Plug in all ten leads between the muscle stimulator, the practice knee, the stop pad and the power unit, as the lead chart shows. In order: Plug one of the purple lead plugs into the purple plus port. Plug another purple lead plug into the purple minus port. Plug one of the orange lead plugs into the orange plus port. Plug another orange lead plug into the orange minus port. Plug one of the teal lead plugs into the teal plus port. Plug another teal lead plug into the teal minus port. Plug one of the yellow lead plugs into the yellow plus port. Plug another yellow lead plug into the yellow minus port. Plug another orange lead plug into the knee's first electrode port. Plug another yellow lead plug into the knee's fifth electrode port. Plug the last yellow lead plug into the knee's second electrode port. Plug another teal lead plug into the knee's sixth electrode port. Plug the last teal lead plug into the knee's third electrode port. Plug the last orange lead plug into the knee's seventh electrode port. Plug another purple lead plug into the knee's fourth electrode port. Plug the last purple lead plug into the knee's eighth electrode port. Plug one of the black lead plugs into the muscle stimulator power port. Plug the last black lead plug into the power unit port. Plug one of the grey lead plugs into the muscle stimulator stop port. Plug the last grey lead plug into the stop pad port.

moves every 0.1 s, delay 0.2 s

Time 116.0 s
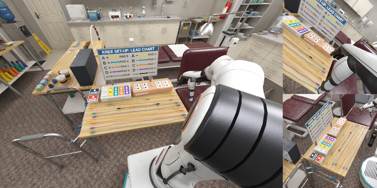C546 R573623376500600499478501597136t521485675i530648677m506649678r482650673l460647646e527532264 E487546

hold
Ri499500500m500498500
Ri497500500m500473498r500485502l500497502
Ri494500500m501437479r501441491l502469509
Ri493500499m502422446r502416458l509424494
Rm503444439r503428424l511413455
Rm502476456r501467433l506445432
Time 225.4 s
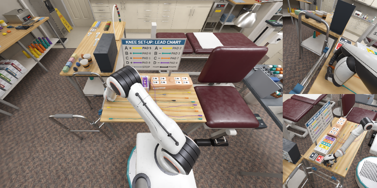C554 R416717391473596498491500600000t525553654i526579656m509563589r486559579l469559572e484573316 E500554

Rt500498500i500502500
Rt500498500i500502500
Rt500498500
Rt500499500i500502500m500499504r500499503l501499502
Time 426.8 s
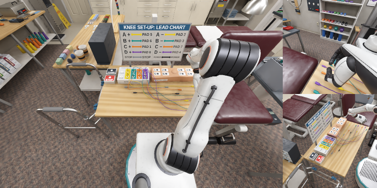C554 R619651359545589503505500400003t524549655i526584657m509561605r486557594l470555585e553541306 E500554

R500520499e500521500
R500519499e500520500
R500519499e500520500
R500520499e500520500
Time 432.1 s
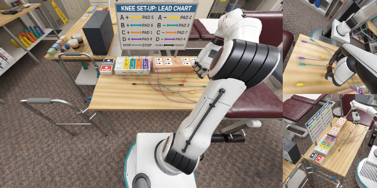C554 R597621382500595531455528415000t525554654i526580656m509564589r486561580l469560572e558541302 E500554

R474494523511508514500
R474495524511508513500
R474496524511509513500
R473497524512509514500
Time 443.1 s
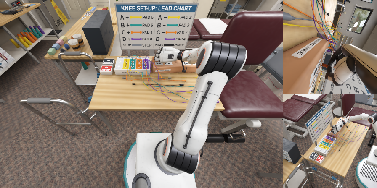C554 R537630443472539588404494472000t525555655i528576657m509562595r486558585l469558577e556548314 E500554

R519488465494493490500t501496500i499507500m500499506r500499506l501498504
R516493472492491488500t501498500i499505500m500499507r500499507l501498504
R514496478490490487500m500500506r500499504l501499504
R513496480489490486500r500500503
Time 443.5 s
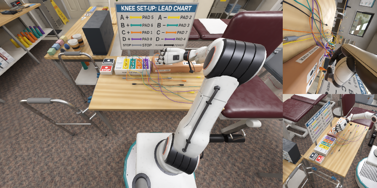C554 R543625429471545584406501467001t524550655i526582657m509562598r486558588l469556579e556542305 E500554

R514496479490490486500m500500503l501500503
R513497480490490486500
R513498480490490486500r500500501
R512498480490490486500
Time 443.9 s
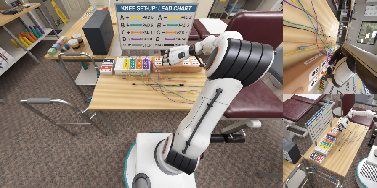C554 R549625419470562573413514452002t525550655i526584657m509562604r486557593l469555583e556540302 E500554

R512499479490491486500
R512499479490491486500
R513500480490490486500
R513500480489490486500
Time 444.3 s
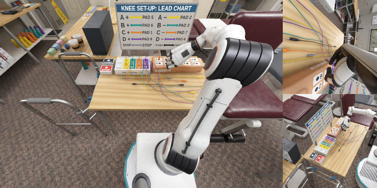C554 R555625409474576559425523438002t525550655i526584657m509561605r486557594l470555585e554540302 E500554

R512501480489491486500
R512501480490491486500
R512501479490490485500
R513501479490490485500
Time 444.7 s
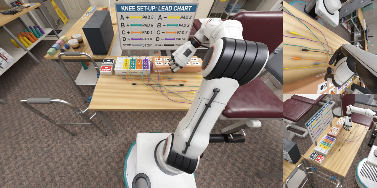C554 R561626401482587547438527426002t525550655i526584657m509561605r486557594l470555585e553540303 E500554

R512502479490490486500
R512503480490491486500
R512504480489491485500
R513505479489491485500
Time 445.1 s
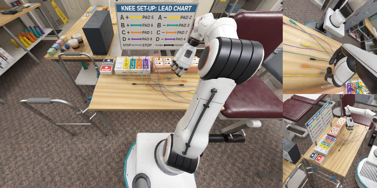C554 R568627390496595531458527413002t525550655i526584657m509561605r486557594l470555585e550539303 E500554

R512506479490491486500
R512506479490490485500
R511507480490490485500
R511510480490491486500
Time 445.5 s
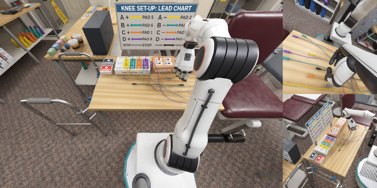C554 R573629382511597520474522406002t525550655i526584657m509561605r486557594l470555585e547539302 E500554

R512513481490491486500
R511517482490491485500
R509523484491492487500
R507529487493493490500
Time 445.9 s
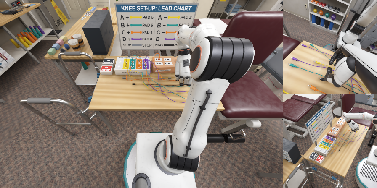C554 R580634372531595509495511401002t525550655i526584657m509561605r486557594l470555585e543538302 E500554

R504529492496495493500
R501523496498498496500
R501514498
R500505499
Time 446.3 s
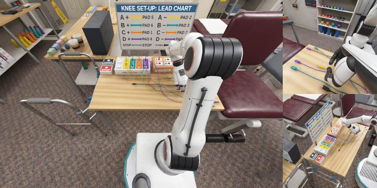C554 R584645366545589504507501400002t525550655i526584657m509561605r486557594l470555585e541540306 E500554

hold
R500499499
hold
hold
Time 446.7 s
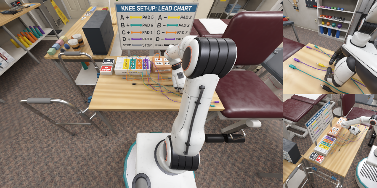C554 R584649366546589503507500400002t525550655i526584657m509561605r486557594l470555585e541541308 E500554

hold
R507503498
R514508496500501500500
R520511494500503500500
R522511495500503500500
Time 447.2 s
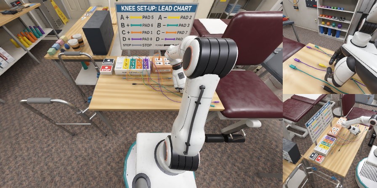C554 R586649366546589503507500400002t525550655i526584657m509561605r486557594l470555585e542542308 E500554

R518512496500503500500
R512513497500503500500
R506512498
R502510498
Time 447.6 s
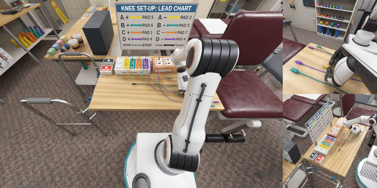C554 R594656363546589500501499400002t525550655i526584657m509561605r486557594l470555585e546544311 E500554

R500506498t499499501
Ri499500501
hold
Rt498499502
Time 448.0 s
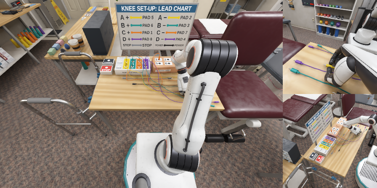C554 R596658364546589500501500400001t525550654i526584656m509561605r486557594l470555585e547545312 E500554

Rt499501501i500499501
Rt499503501i500496501
hold
Rt499504501i500496501
Rt499499500i500500501
Rt499501499i500498499m500500498r500500498l500500498
R501506499500500500500t499503499i500497499m500499495r500500496l501500496
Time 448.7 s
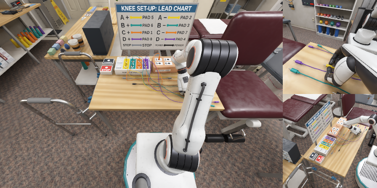C554 R596657364546589500501500400000t526551654i526581656m509561605r486557594l470555585e547545312 E500554

Rr500500496
R500505499t499503500m500500495r500500496l501501496
Rm500500495r500500496l501501496
hold
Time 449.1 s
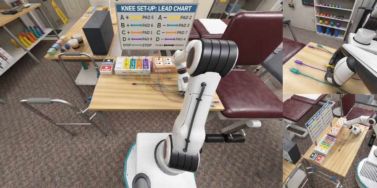C554 R596658364546589501501500400000t526551653i526580655m509561601r486557590l470555581e547545312 E500554

R500504499t499504499i500496499m500500496r500501496l500501497
R500499499t500510496i502491496m500501497
R500490499t501517493i503485492r500501497l500501498
R499477500501501501500t502519491i504483490m500501497r500501497l500501498
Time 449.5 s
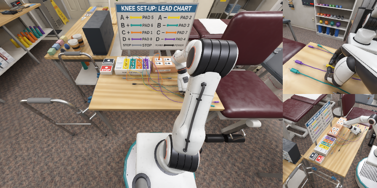C554 R596658363546589501501500400000t526552653i526580655m509561596r486557586l470556577e547545312 E500554

R498468501503502504500t502517492i503485492m500501497r500501497l500501497
R496464504506505508500t502514493i503486493m500501497r499501497
R494463506508508511500t502516492i503484492m500501497r499502498l500501498
R493467508509509512500t502518491i502482490m500501498r499502498l500501499
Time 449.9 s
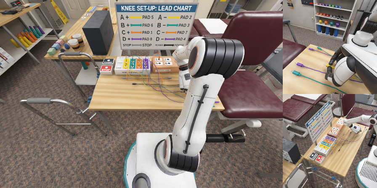C554 R595649364543590502500502400000t525553654i526579655m509562592r486558582l469558574e546542307 E500554

R492472509509509513500t502518490i503483490
R491476510510509513500r500501499
R489478512510509513500r500501499
R487481513510508513500
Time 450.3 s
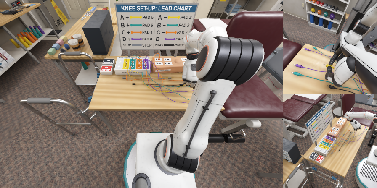C554 R591637367529595508487513402000t525553654i526579656m509563589r486560580l469559573e548538300 E500554

R486483515510508513500
R485484516510508513500
R484486517510509513500
R484488517510509513500
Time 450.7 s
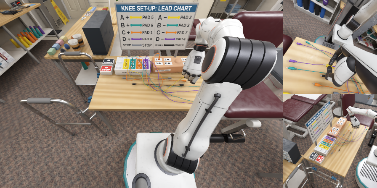C554 R584627375510597521469523408000t525553654i526579656m509564589r486561580l469559572e550537297 E500554

R483489517511508513500
R483491517511508513500
R482493517511508514500
R482494518511509514500
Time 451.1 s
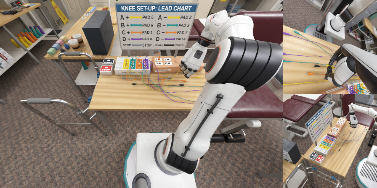C554 R576621383496594535452529417000t525553654i526579656m509564589r486561580l469559572e552536296 E500554

R482495518511509513500
R481496518511508513500
R481497518511508513500
R482498518511509513500
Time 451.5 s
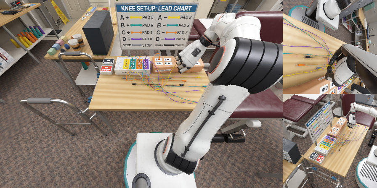C554 R569619391485587548437529428000t525553654i526579656m509564589r486561580l469559572e552536294 E500554

R482498518511509514500
R482499518511508514500
R481500518511509513500
R481501518511509513500
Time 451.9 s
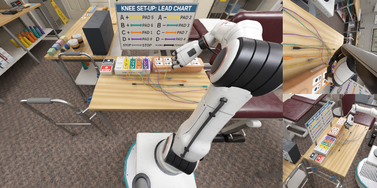C554 R560617401477575562423525441000t525553654i526579656m509564589r486561580l469559572e553535292 E500554

R481502518512509513500
R481503517511509513500
R481504518511509514500
R479507521511508513500
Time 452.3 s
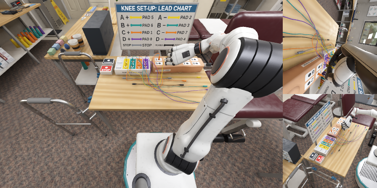C554 R550616412473557577411516457000t525553654i526579656m509564589r486561580l469559572e552535291 E500554

R478511523510508512500t502519490i504482489
R481514522508506509500
R486516519505504506500
R490515515
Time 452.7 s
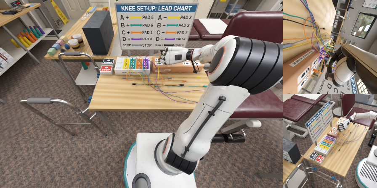C554 R542618422474540588405503470000t525553654i526579656m509564589r486561580l469559572e552536295 E500554

R494512510
R498507504
Rt502518491i503483491
R500500498t501513494i502487494m500501499r500501498l500501499
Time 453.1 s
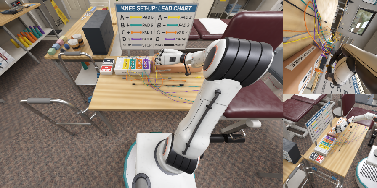C554 R537624429475535590403499474000t525553654i526579656m509564589r486561580l469559572e553539301 E500554

Rt500509496i500491496m500501498
Rm500501499r500501499
Rt502510496i501491495
Rm500500501l501499501
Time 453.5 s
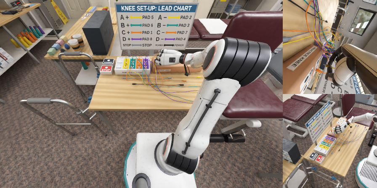C554 R537624430475535590403499474000t524553655i529578657m509564589r486561579l468560572e553540302 E500554

hold
R500500499
R500505499
R499510499
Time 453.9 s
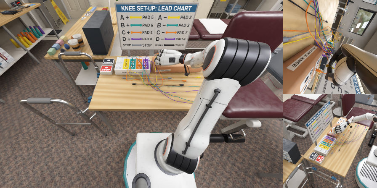C554 R537624430475535590403499474000t524553655i526578657m509565588r486562579l468560572e553540302 E500554

R499511500
R500508500501500501500
R500507499
R500507499
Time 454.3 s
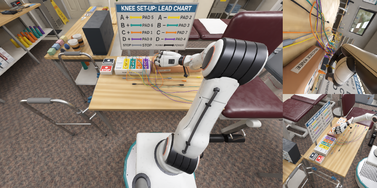C554 R537628430475535590403499474000t524553655i526578657m509565589r486562579l469559572e554541304 E500554

R500506499
R500505499
hold
Rt502511495i502490495
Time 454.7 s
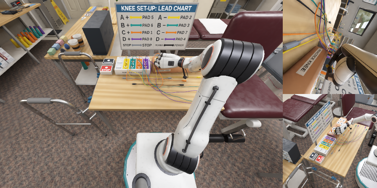C554 R537631430475534591403499474000t524553655i526578657m509565589r486562579l469559572e555542306 E500554

R500501499t503513493i503488493
Rt503515493i503486492
Rt503517492i503484491
Rt503519490i502482489
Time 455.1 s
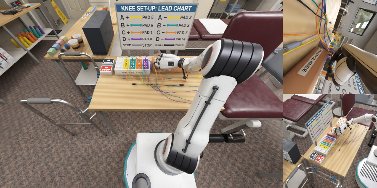C554 R537632430475534591403499474000t523553655i526578657m509565589r486562579l469559572e555542306 E500554

Rt503520489i502480488
Rt503520489i500480487
hold
Rt505520489
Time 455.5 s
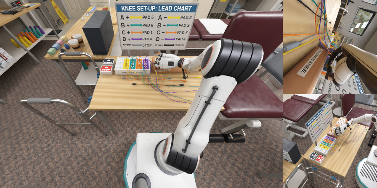C554 R537632430475534591403498474000t524554655i530579658m509565589r486562579l469559572e555542306 E500554

R501501499
R500501499
R499502500
R500502499
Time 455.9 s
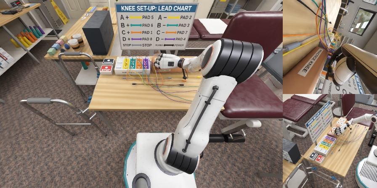C554 R537632430475534591403498474000t523554655i527579657m509565589r486562579l469559572e555542306 E500554

R501503499
hold
R500502499
hold
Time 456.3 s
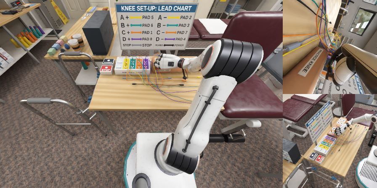C554 R537632430475534591403498474000t523554655i527579658m509565589r486562579l469559572e555542306 E500554

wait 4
Rt505517491i502483490
R500501499t502507496i501492496
Rt500499500i500501500
hold
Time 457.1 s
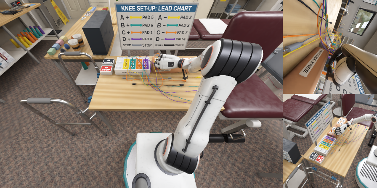C554 R537633430475534591403498474000t523554655i527579658m509565589r486562579l469559572e555542306 E500554

Rt500498500i500502500
Rt500498500i500502500
Rt500495500i499505500m500500501r500500501l500500501
Rt501495500i499506500m500499507r500499502l500499502
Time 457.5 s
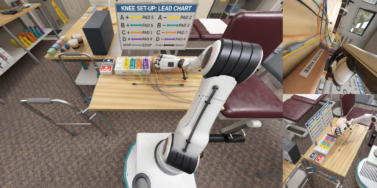C554 R537633430475534591403499474000t523553655i527580658m509565589r486562579l469559572e555542306 E500554

Ri498504499m500497510r500497508l501497507
Rt501499499m500497511r500496510l502496507
Rt501500500m499499509l501498507
R500494500498500500500m499500506r500501505l500500504
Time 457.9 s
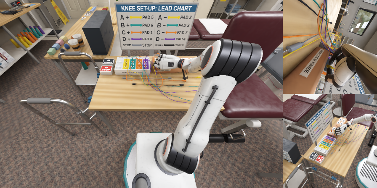C554 R537633430475534591403499474005t523548655i527585657m509564593r486561580l468559573e555543306 E500554

R500488501496500501500r500500503l500501504
R499485501496500502500i500499500m500500502r500500503l501500502
R499487499497499502500l501500502
R500491499498499501500r500499502l501499501
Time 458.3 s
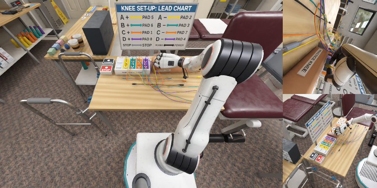C554 R537631430475537590403497474005t524547655i525586657m509561604r486559591l469556582e555542306 E500554

R501496499499500501500
hold
R500499499
hold
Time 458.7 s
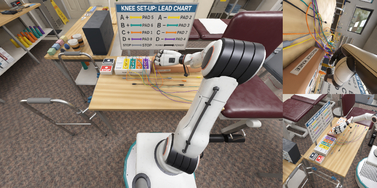C554 R537628430473540588404494473005t524547655i525586657m509561605r486557593l470555584e554541305 E500554

hold
Rt500505500i500495500
hold
Rt500505500i501495500
Rt500503500i501494500
Rt500503500
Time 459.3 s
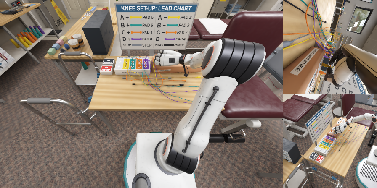C554 R537628430473539588404494474000t524551655i525583657m509561605r486557594l470555584e554541305 E500554

Rt500503500i500494500
Rt500504499i500494499
Rt500505499i500498499
Rt500504497i501495497m500501500r500500499
